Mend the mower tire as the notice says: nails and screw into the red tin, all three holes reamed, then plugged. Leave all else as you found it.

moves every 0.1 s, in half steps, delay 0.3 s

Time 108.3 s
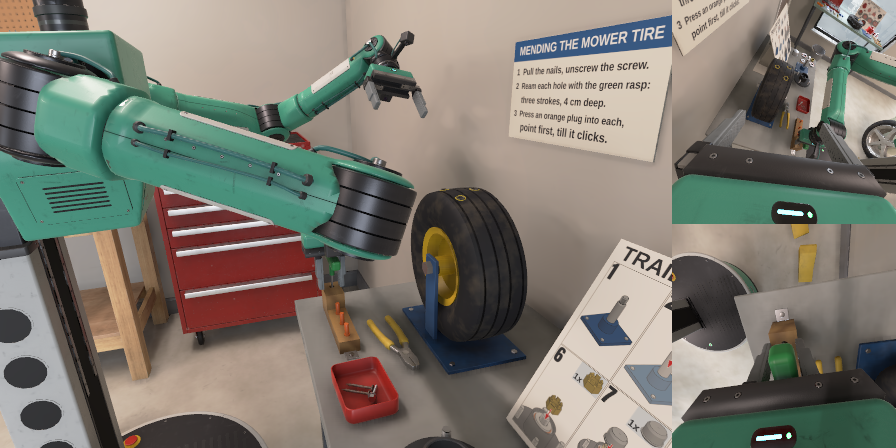C519 R493604452500600500597500524034e507533362 L537515489514559420408477467110e450525559

R504418466512502503500
R510444440522502505500
R515470415530504506500
R518486403536506506500
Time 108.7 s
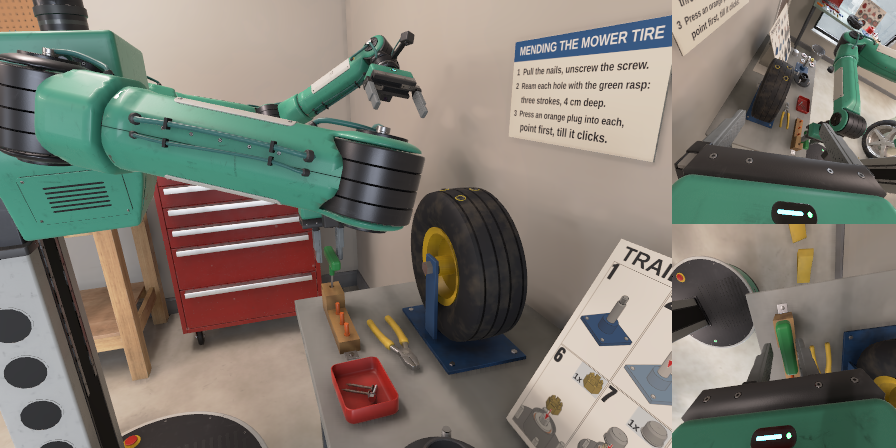C519 R494587451500600501597500523034e509524360 L537515489514559420408477468110e450524559

R518492397538506506500
R516492401538504506500e397480347
R518494407536504508500
R517506419536506508500
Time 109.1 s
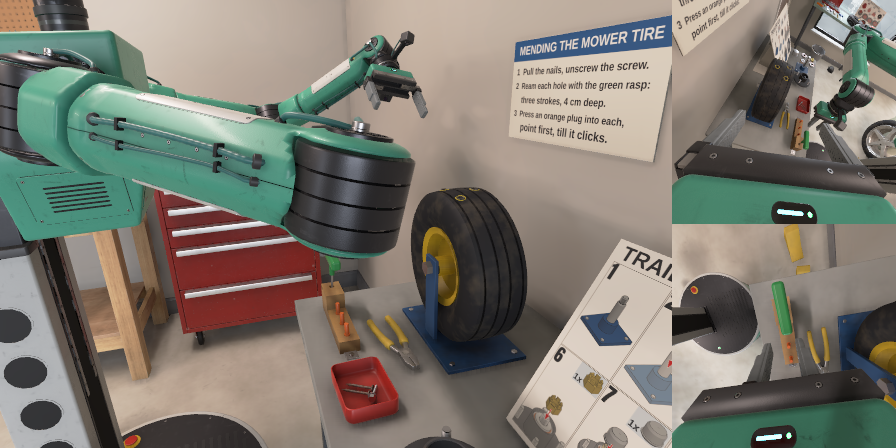C519 R497579436497598521598499521034e499521332 L537515489514559420408477467110e450525559

R512526437538506508500
R509546458536506506500
R505562480532504506500
R502566494528504504500
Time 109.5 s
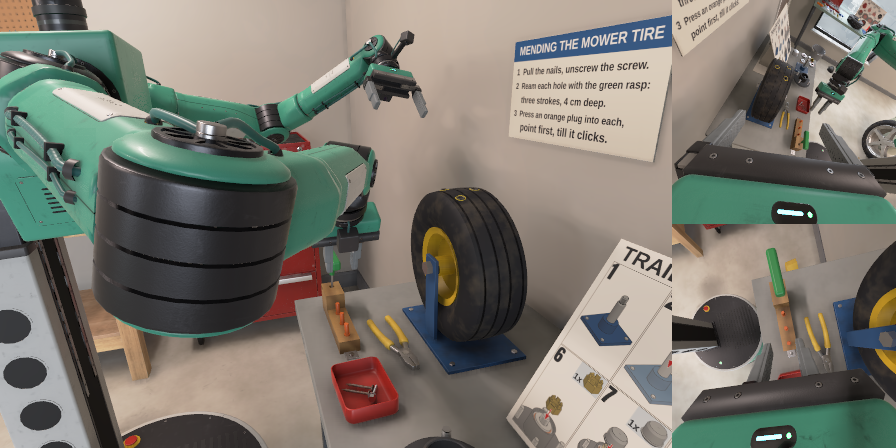C519 R500578416493589546598499517034e477517303 L537515489514559420408477467110e450525559

R500556502522504503500
R498538502514502501500
R498516502
hold
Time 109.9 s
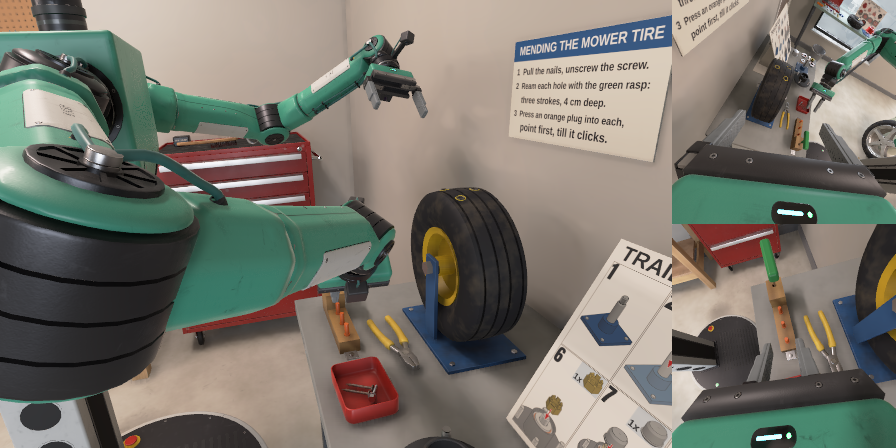C519 R502590410491575565599500514034e467518296 L537515489514559420408477467110e450524559

hold
hold
hold
R498498504
R496498506
